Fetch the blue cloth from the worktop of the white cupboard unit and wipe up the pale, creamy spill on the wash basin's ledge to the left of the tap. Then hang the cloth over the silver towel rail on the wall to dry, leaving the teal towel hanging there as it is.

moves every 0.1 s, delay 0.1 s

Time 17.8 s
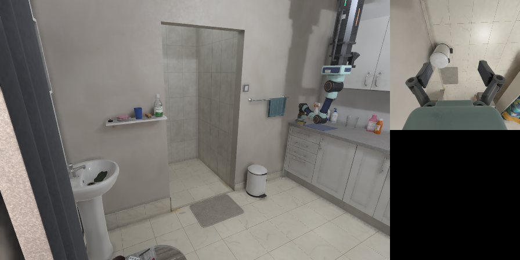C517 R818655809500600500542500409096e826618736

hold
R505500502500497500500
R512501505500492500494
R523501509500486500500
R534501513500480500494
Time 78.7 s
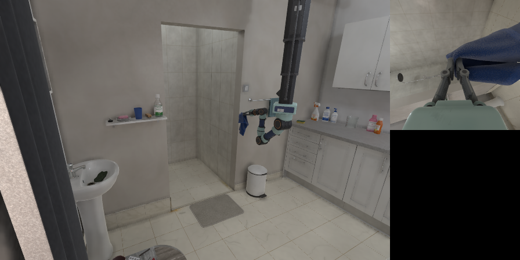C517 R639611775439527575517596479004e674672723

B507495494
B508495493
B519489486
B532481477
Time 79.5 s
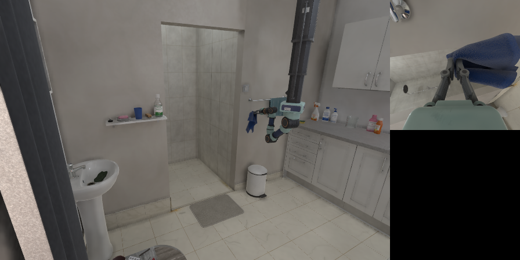C517 R677611793449527581514596477004e704672736

B550469463
B545472467
B537478473
B527484480
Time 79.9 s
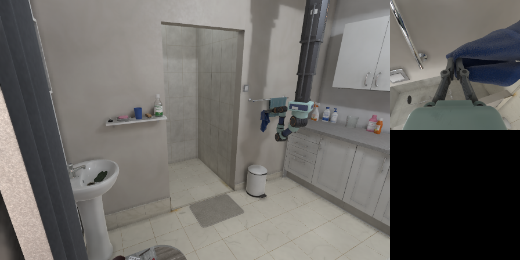C517 R713611806458527586512596475004e735672747

B514492489
hold
hold
hold
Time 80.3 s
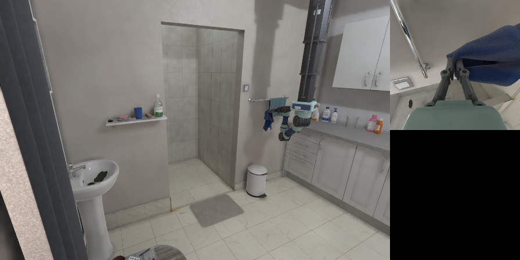C517 R722611808460527588511596475004e746672750

hold
hold
hold
hold
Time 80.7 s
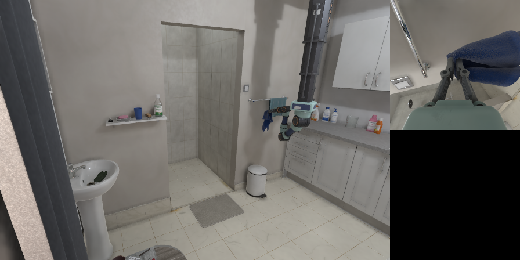C517 R721611808460527588511596475004e745672750

hold
hold
hold
hold
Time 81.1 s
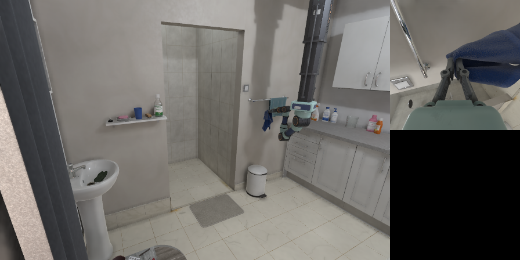C517 R722611808460527588511596475004e745672750

hold
hold
hold
hold
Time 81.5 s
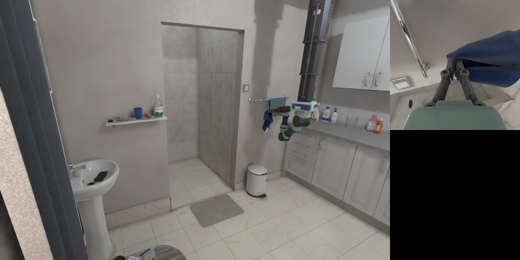C517 R722611808460527588511596475004e745672750

hold
hold
hold
hold
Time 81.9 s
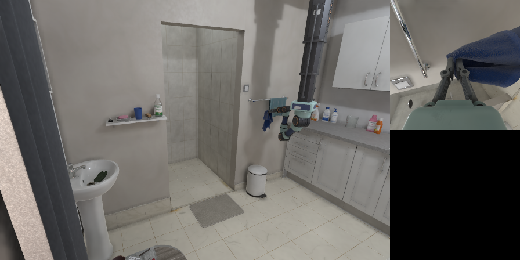C517 R722611808460527588511596475004e745672750

hold
hold
hold
hold
